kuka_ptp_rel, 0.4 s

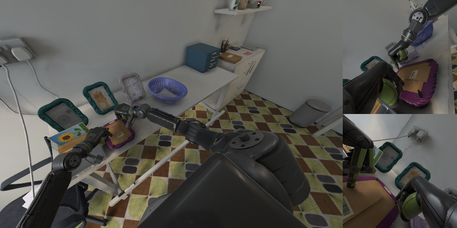R joints 37 21 -37 74 47 -27 -12, 660 -89 35, 45 28 -85, 72 44 53, 0, tips 21 44 80, 17 48 125, 6 44 74, -10 40 66, -22 39 60. L joints 33 22 -45 87 55 -31 -18, 566 -2 28, 33 -38 -86, -57 65 -51, 0, tips 21 -44 80, 17 -48 125, 6 -44 74, -10 -41 66, -22 -38 60. Torso joints 399. Base. Camera 86 -49 577, 53 -43 -73, -63 -78 0

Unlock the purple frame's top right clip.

R: PTP_REL {A1 -1.38, A2 1.27, A3 0.15, A4 1.45, A5 0.43, A6 0.36, A7 -0.07}
L: PTP_REL {A1 0.16, A2 -0.11, A3 -0.34, A4 -0.95, A5 0.86, A6 0.62, A7 -0.88}
L: GRIP(0.4)
